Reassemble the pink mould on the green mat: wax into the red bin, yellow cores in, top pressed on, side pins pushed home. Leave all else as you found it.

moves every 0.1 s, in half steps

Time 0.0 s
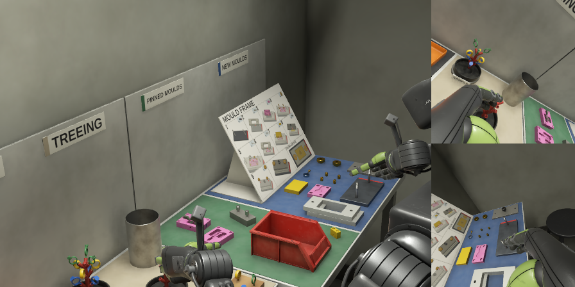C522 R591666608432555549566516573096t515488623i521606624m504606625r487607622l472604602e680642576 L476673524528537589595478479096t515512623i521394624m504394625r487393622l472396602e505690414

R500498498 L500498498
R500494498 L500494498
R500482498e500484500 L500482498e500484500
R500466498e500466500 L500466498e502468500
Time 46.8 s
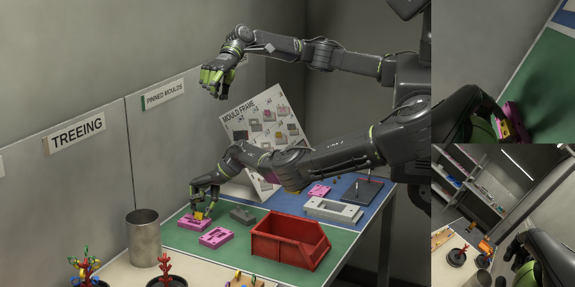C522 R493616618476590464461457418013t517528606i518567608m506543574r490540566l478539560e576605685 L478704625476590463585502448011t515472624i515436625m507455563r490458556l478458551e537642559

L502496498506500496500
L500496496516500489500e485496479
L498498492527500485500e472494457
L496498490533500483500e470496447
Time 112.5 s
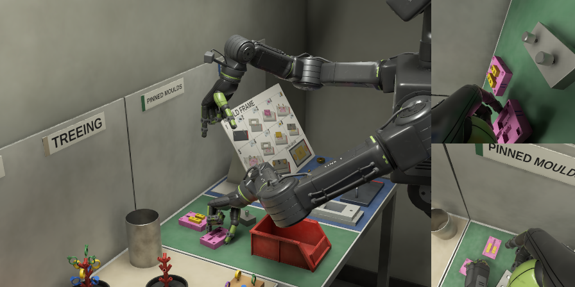C522 R493636618509587452429540559070t515489623i515603625m507544574r490541566l478540559e563615669 L490709599467586462575500433031t515486624i516423625m507456564r490459557l478460552e529647526

R517492515486502501500 L504476500506500502500t503470493m500499499r500499499l500499499
R525488523478504501500 L506462504512498501500
R531486533472506501500 L510448504520496501500
R536486538468508501500 L514442505528494503500r499498499
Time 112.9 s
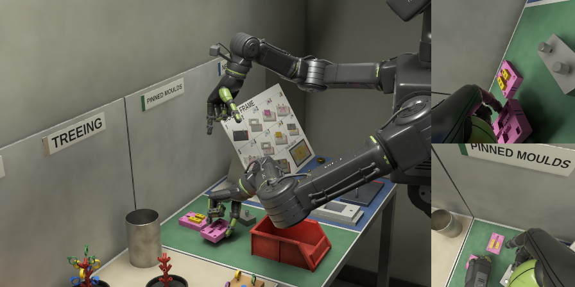C522 R496635621507581442430546555070t515489623i515603625m507544574r490541566l478540559e569619676 L490703600466588468575504434031t516486624i516423625m507455563r490458556l478459551e528645523

R538486538466508501500 L518444507534494505500
R540486538464508500500 L518446507536494504500e501500466
R540484536464508500500 L516448507536494502500e503500468
R540486534464508502500 L516450507536494502500e507506470
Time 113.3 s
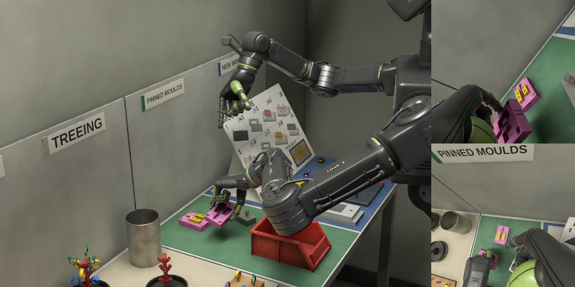C522 R505631630502561421434560544070t515489623i515603625m507544574r490541566l478540559e581626686 L494691603465593492578524442031t516486624i516423625m507455563r490457556l478459551e528646515

R539486532464508502500 L518452507536494504500e509512472
R539488530466506501500 L518454507538494504500e511514474
R535490523468506501500 L518454507538494504500
R531492513470506501500 L518456507536494504500
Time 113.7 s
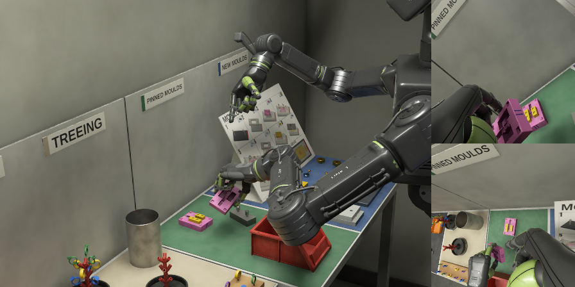C522 R512628637497539408435569531070t515489623i515603625m507544574r490541566l478540559e593632692 L498681606462591516579541455031t516486624i516423625m507455563r490457556l478459551e531648509

R524496505476506499500 L518458507536494502500
R518496497484504499500 L518458507538494502500
R510498496492502500500 L518458507538496504500
L518458505536494504500e516520491
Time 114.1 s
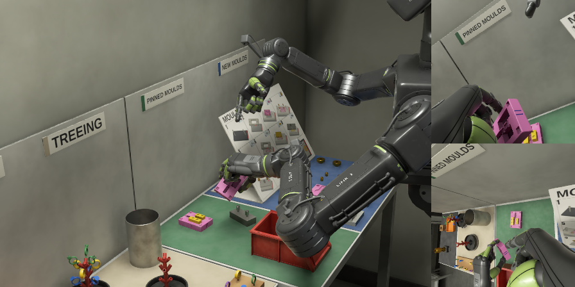C522 R516627637494527404436573524070t515489623i515603625m507544574r490541566l478540559e599636694 L501672609459582538580553472031t516486624i516423625m507455563r490457556l478459551e535653506

R502498496 L518458507536494504500e516520495
R502498496500498500500 L518458509538494504500e518524499
L520460509538494504500
L518460507538494504500
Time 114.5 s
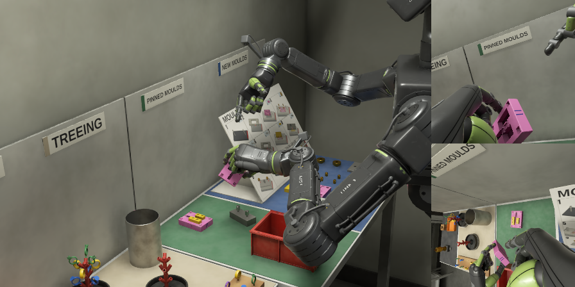C522 R516627637495526404436573523070t515489623i515603625m507544574r490541566l478540559e599636694 L505663612454568557579561491031t516486624i516423625m507455563r490457556l478459551e539658506

L518460509536494504500
L518460509536494504500
L520460509538494504500e523524517
L520462509538494502500e521522519
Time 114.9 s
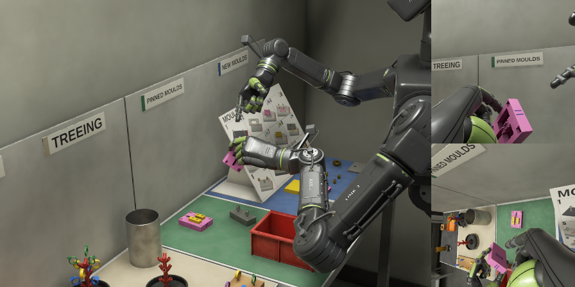C522 R516627637495526404436573523070t515489623i515603625m507544574r490541566l478540559e599636694 L507655614450551570577563510031t516486624i516423625m507455563r490457556l478459551e544664509

L519464511538496502500
L518464509536494504500
L518462509536494504500
L519462511538494504500t504471494
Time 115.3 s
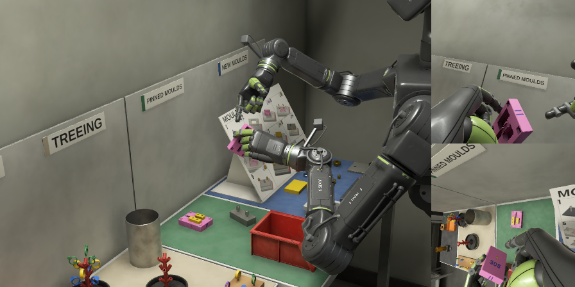C522 R516627637495526404436573523070t515489623i515603625m507544574r490541566l478540559e599636694 L511645618445526579574558532031t516486624i516423625m507455563r490457556l478459551e550670515

L519462511538494504500e520516539
L521462511538494504500e516512541
L519464511536494504500
L517468511532496503500
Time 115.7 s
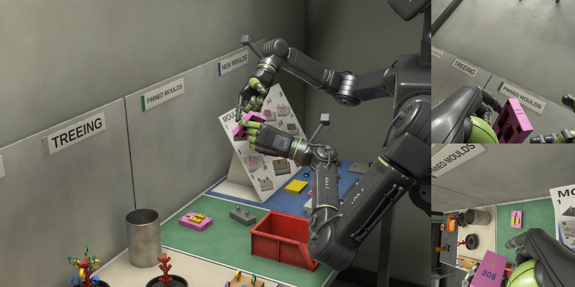C522 R516627637495526404436573523070t515489623i515603625m507544574r490541566l478540559e599636693 L515637621441502581571549551032t518486624i516423625m507455563r490457556l478459551e554673523

L512472507526496503500
L510482504518498501500
L506490500510498502500
Lt501471494i502528493
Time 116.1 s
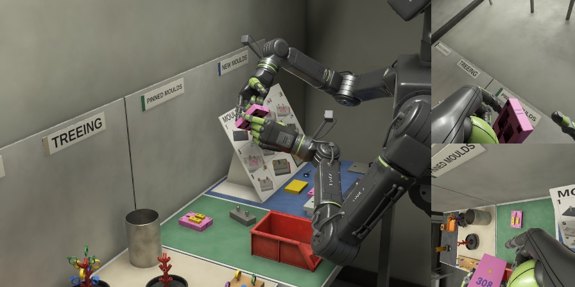C522 R516627637495526404436573523070t515489623i515603625m507544574r490541566l478540559e599636693 L517632622439490579569542558032t518486624i516423625m507455563r490457556l478459551e556674529

L502496498502500500500
hold
hold
hold
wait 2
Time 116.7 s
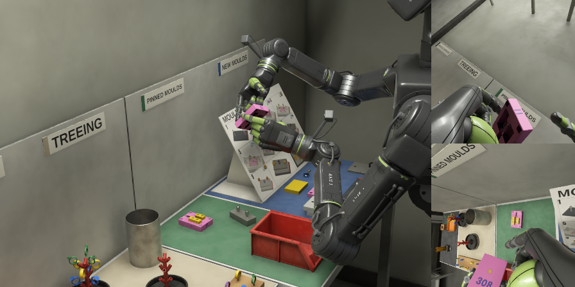C522 R516627637495526404436573523070t515489623i515603625m507544574r490541566l478540559e599636693 L517632622439489579569542559032t517486624i514423625m507455563r490457556l478459551e556674529

hold
R502500490500500498500
R503502480 Lt500471493
R503506470498500498500
R502508464498502496500
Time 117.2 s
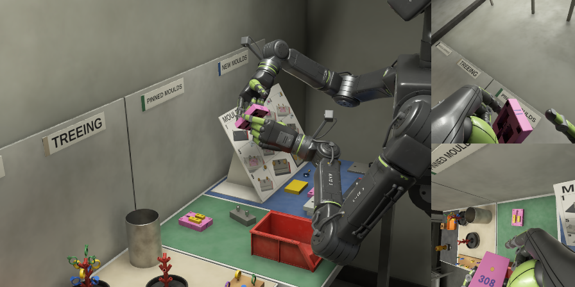C522 R516628634495526403437574523070t515489623i515603625m507544574r490541566l478540559e598637693 L517632622439489579569542559032t516486624i514423625m507455563r490457556l478459551e556674529

R500510462
R500508462
R501504472
R501502482
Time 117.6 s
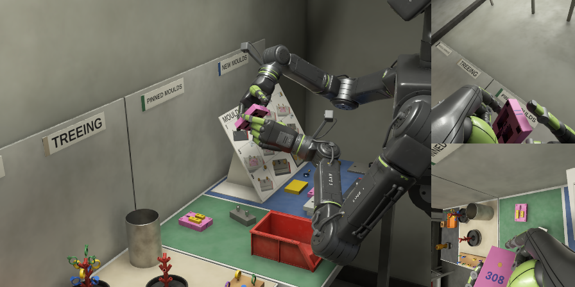C522 R516630627495525403438575523070t515489623i515603625m507544574r490541566l478540559e596638691 L517632622439489579569542559031t516486624i514423625m507455563r490457556l478459551e556674529

R502500490
hold
hold
hold
Rt500504501i500495501
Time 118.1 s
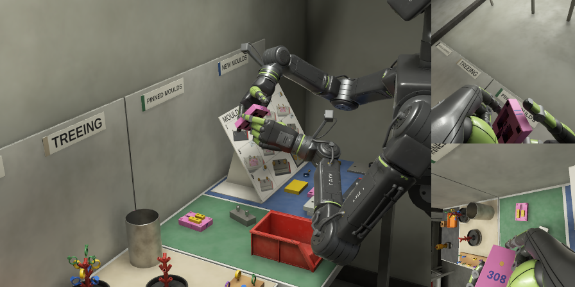C522 R516630626495525403438575523070t515489623i515603625m507544574r490541566l478540559e596639691 L517632622439489579569542559031t516486624i514423625m507455563r490457556l478459551e556674529

Ri500495501
Rt500507501i500496500
Rt500506500i500504499
hold
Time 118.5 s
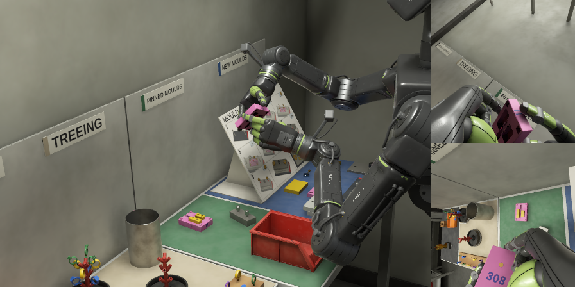C522 R516630626495525403438575523060t515497625i515599626m507544574r490541566l478540559e596639691 L517632622439489579569542559031t516486624i514423625m507455563r490457556l478459551e556674529

Rt500504500
Rt500505500
Rt500505500
Rt500505500
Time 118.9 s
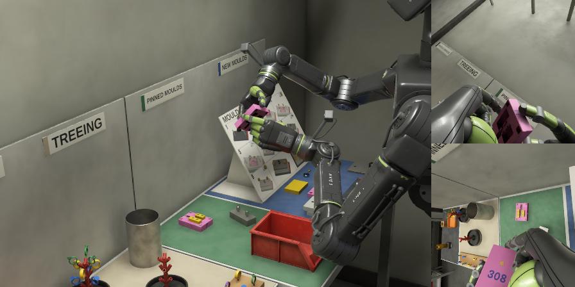C522 R516630626495525403438575523057t515501624i515602625m507544574r490541566l478540559e596639691 L517632622439490579569542559031t515486624i514423625m507455563r490457556l478459551e556674529

Ri500496501
Rt500513501i500486503m500500498r500500498l501500499
Rt501525499i500474503m500500497r500500497l501500497
Rt502534497i501468502m500500497
Rm500500497r500500497
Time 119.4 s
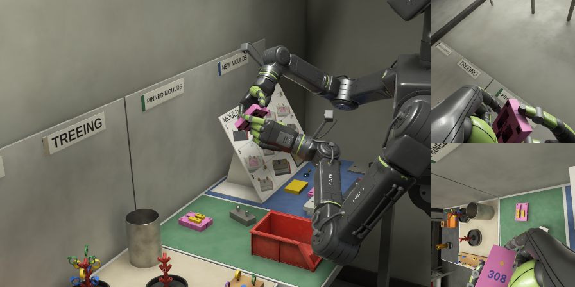C522 R516630626495525403438575523052t515503625i515597626m507544571r490540563l479540557e596639691 L517632622439489579569542559031t515486624i514423625m507455563r490457556l478459551e556674529

Rt502535496i501469501m500500497r500500497l500500498
Rm500500497l501501498
Rm500500497r500500497l501501498
Rm500500497l500501498
hold
Rm500500497r500501498l500500498
Lt501471494
hold
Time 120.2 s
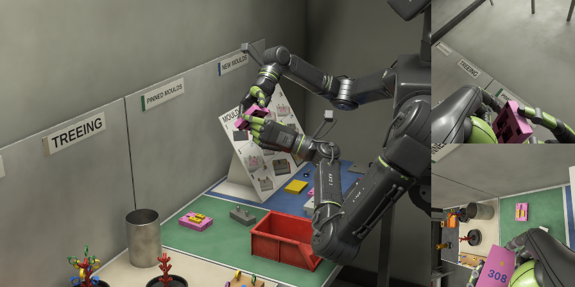C522 R516630626495525403438575523050t515505625i515595627m507544564r490541557l479541552e596639691 L517632622439489579569542559032t515486624i514422625m507455563r490457556l478459551e556674529

Rm500501498r500501498l500501499
Lt501485498i502515498
Lt501500500i500500501
Lt501502500i500498500
Lt501503500i500497500
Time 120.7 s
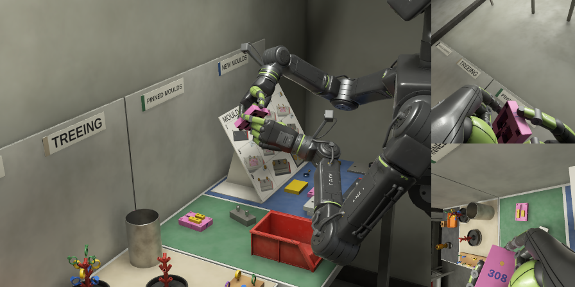C522 R516630626495525403438575523049t515506625i515594627m507545562r490542556l478542551e596639691 L517632622439489579569542559036t514489624i514420626m507455563r490457556l478459551e556674529

Lt501508500i501491499m500501503r500501502l500501501
Lt501513499i501485499m500501507r501503503l501503503
Lt500510500i501489500m500501508r500501505l501502505
Lt500504500i500496500m500501507r500501503l501501503
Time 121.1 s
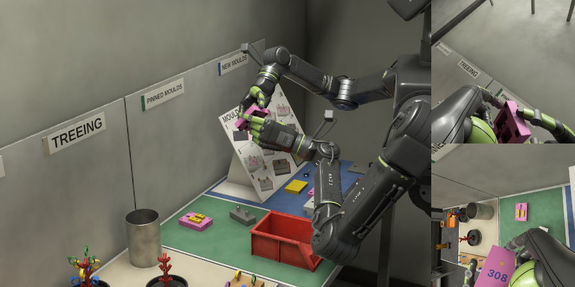C522 R516630626495525403438575523049t515506625i514594627m507545562r490542556l478542551e596639691 L517632622439489579569542559053t515500624i515407625m507456569r490459559l478461554e556674529

Lt500499500m500500505r500499505l500500502
Lt500498500r500501505l500499503
Lr500501505
L502498496l501500503
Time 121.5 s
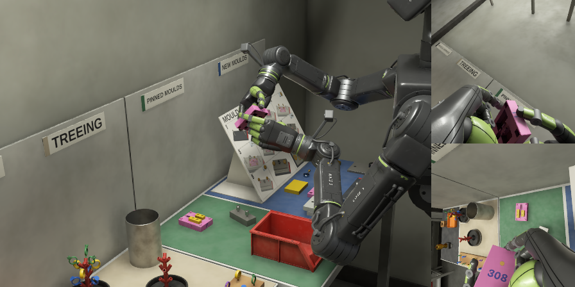C522 R516630626495525403438575523048t515506625i514594627m507545562r490542556l478542551e596639691 L517632622439489579569542559052t515499624i515408625m507457574r490460566l478460558e556674529

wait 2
Lm500500501l500500501
hold
L502498496
L506500490
Rt501532496i502471501r499501500 L511500481
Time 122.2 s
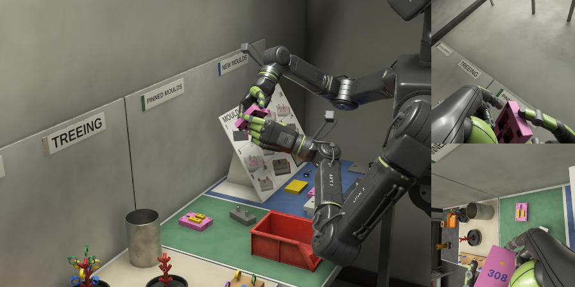C522 R516630626495525403438575523049t515506625i514594627m507545562r490542556l478542551e596639691 L517632621439489579569542559052t515499624i515408625m507457574r490460566l479461560e556674528

L521502471498500500500
L524506463496500500500
L518514461492500500500e500502456
L508520464484502503500e492496450
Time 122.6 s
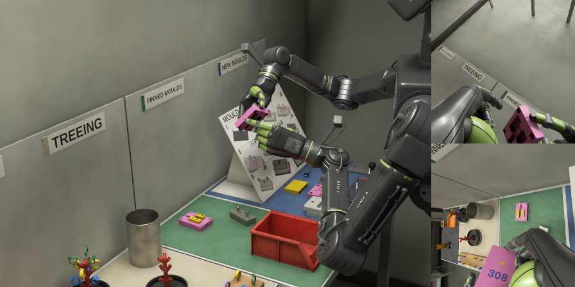C522 R516630626495525403438575523048t514507625i515595627m507545562r490543556l478542551e596639691 L521635614439493579569545557052t515499624i515408625m507457574r490460566l479461560e558676521

L493530468474504503500e487490442
R500498498 L481538475468504503500e483486443
R498500496504500500500 L475540479466504505500e478478445
R494508496508500502500 L473542481464504506500
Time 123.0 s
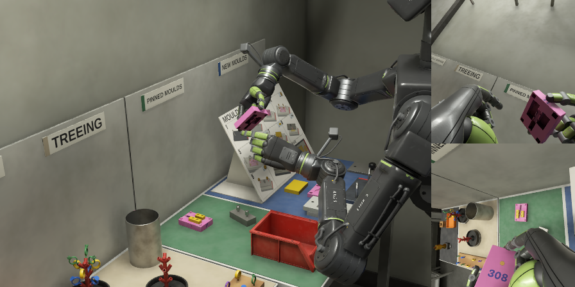C522 R516631626495526404438575524048t514507625i515595627m507545562r490543556l478542551e596638691 L518643610441508581569557544052t515499624i515408625m507457574r490460566l479461560e555673509

R484520495514498505500 L471540479464504504500
R474532493520498507500 L471542479462504504500
R466542491528498509500 L471542481462504504500
R462550492534500511500 L471540481464506504500e476468463
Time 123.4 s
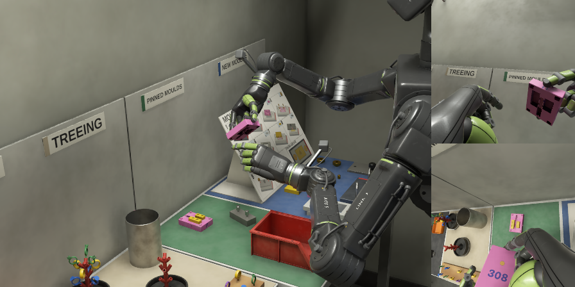C522 R509639625494543410433566535048t514507625i515595627m507545562r490543556l478542551e592638689 L511654606444531577568570522052t515499624i515408625m507457574r490460566l479461560e551667499

R460556492537500512500 L473542481464506504500e474466465
R460556492535498513500t504531496 L473542481462504504500
R460556492535498513500 L473542483462504506500
R460558490537500512500 L473542485462504506500
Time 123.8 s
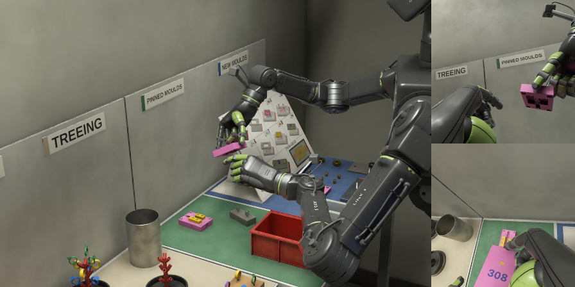C522 R499653624490564423427548549048t515507625i515595627m507545562r490543556l478542551e586639684 L505665602445549568566575499052t515499624i515408625m507457574r490460566l479461560e547661493

R460560490537500512500 L471540485464504504500
R460560492537500512500 L471540483464504504500e477468487
R460560492537498512500 L473542483462504504500
R460560490535498513500e471504469 L473542485462504504500
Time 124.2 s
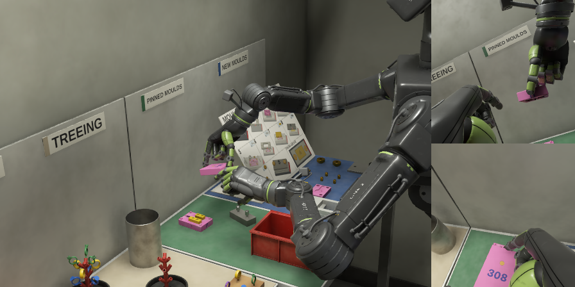C522 R490667623485581443423527558048t515507625i515595627m507545562r490543556l478542551e580641678 L499675598446565553564573477052t515499624i515408625m507457574r490460566l479461560e542655490

R460562490535500513500 L473542485462506504500
R460564492537500512500 L473542485464506504500
R462568490537500512500 L473544487464504506500
R462568490535500513500 L475542487464504506500
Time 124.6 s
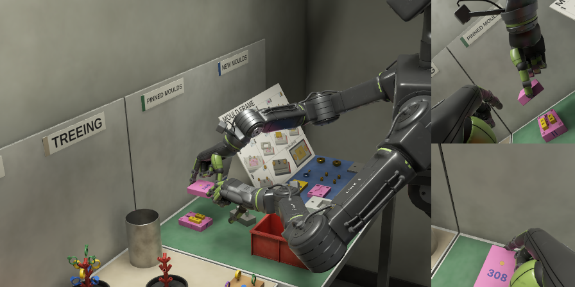C522 R480682622477591466422504562048t515507625i515595627m507545562r490543556l478542551e574643670 L492685594445575536560566455052t515499624i515408625m507457574r490460566l479461560e539650490

R466568491530500511500 L478538489466504503500e477478513
R472564493526500509500 L479534489470504503500
R482548497520500507500 L486524493478502503500
R490530498512500503500 L492514496486502501500
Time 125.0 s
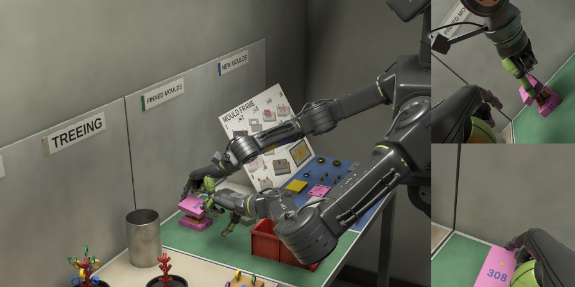C522 R474695621472594482421488561048t515506625i515595627m507545562r490543556l478542551e570648660 L488692592444580523558557442052t515499624i515408625m507457574r490460566l479461560e535647492

R496514500504500502500 L498504498492500500500
hold
L504498502500500500500
hold
L502498500
hold
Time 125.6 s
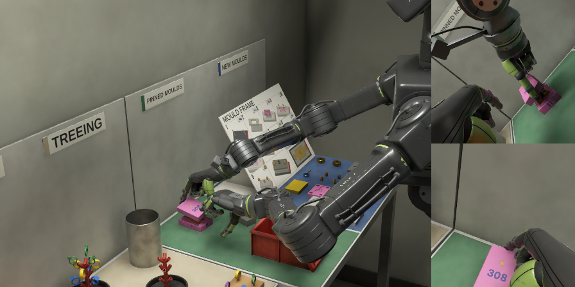C522 R473696621472594483421487561048t515506625i515594627m507545562r490543556l478542551e570648659 L488693591444580521558556441052t515499624i515408625m507457574r490460566l479461560e535647492

R504496504 L502498502
hold
hold
hold
R504502500
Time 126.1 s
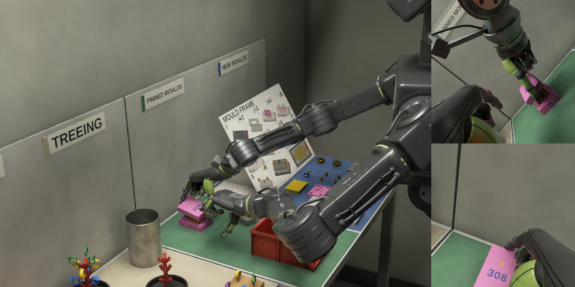C522 R474696622472594483421487561048t515506625i515594627m507545562r490543556l478542551e570648659 L488693592444580521558556441052t515499624i515408625m507457574r490460566l479461560e535647492

R506506498498500500500
R506508498t501532496i501472501e498498498
R504506500
R502504500
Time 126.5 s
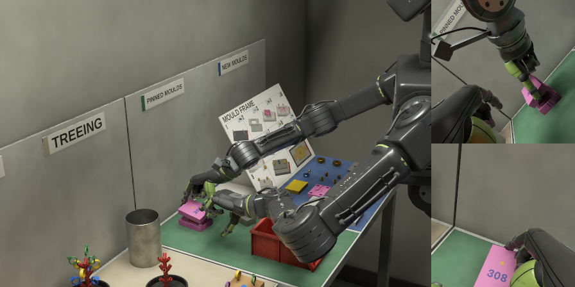C522 R474698621472594482421488561049t515506625i515595627m507545562r490543556l478542551e570648659 L488693592444580521558556441052t515499624i515408625m507457574r490460566l479461560e535646493

R502504500
R502502500
R502502500
R504502502
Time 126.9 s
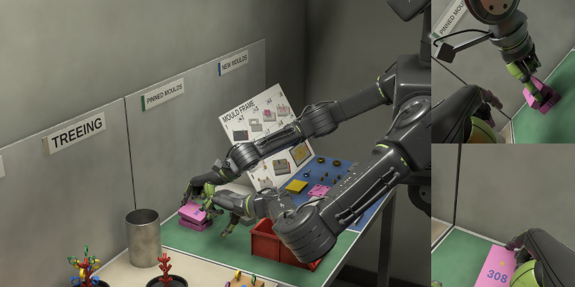C522 R474699621472594482421488561051t514505625i515596626m507545562r490543556l478542551e570649659 L488693592444580521558556441052t515499624i515408625m507457574r490460566l479461560e535647493

R504500504
R506498506
R506498506496500502500
R506500506492498506500
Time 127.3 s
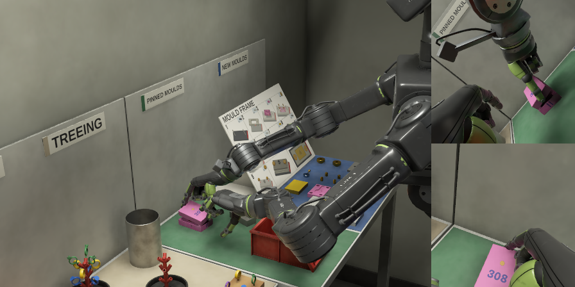C522 R475699622472594482421488561052t514504625i515597626m507545562r490543556l478542551e571649660 L488693592444580521558556441052t515499624i515408625m507457574r490460566l479461560e535647493

R506502506488498509500
R504500506490498508500
R502500502492500506500
R502500500494500504500
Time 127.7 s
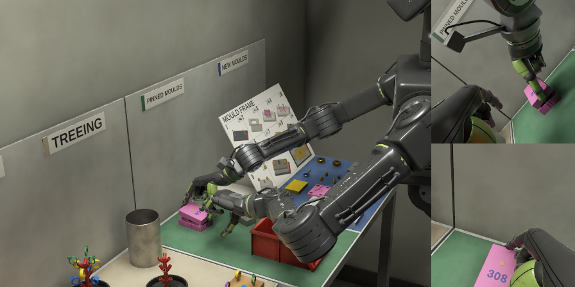C522 R475700622466591474421488561052t515504625i515597626m507545562r490543556l478542551e574651662 L488693592444580521558556441052t515499624i515408625m507457574r490460566l479461560e535647493

R502500500494498504500
R500502500492498506500
R502502500490500508500
R504502504492500506500
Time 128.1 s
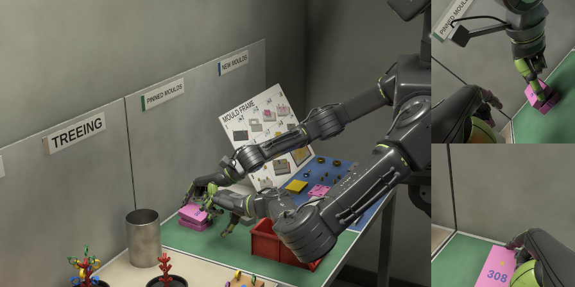C522 R474700622464588470421489561052t514504625i515597626m507545562r490543556l478542551e577653664 L488693592444580521558556441052t515499624i515408625m507457574r490460566l479461560e535647493

R504502506496498504500
R502504506496498502500
R500504506494500502500
R500504506
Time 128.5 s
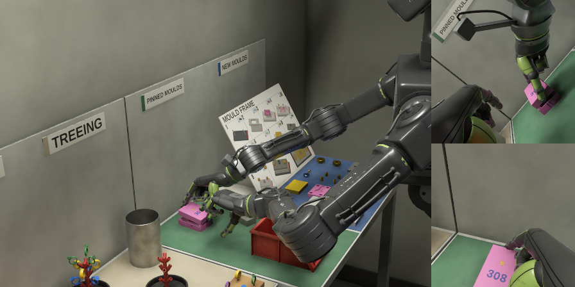C522 R475700623461585465421489560052t516504625i515597626m507545562r490543556l478542551e578653665 L488693592444580521558556441052t515499624i515408625m507457574r490460566l479461560e535647493

R498504506498500498500
R496504506496500494500
R496504504494500492500
R496506504494502490500
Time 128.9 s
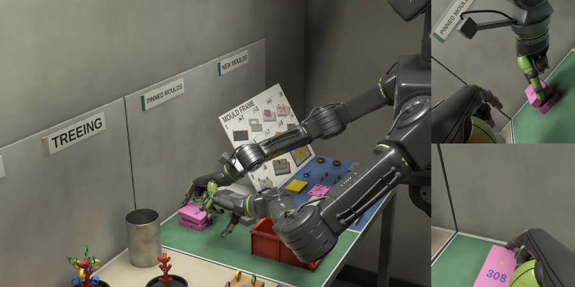C522 R474701623464585461421494561053t516503625i514597626m507545562r490543556l478542551e577652665 L488693592444580521558556441052t515499624i515408625m507457574r490460566l479461560e535647493

R498506504494502490500t498535495i502470501
R500506504496500492500
R502506502
Re496496500
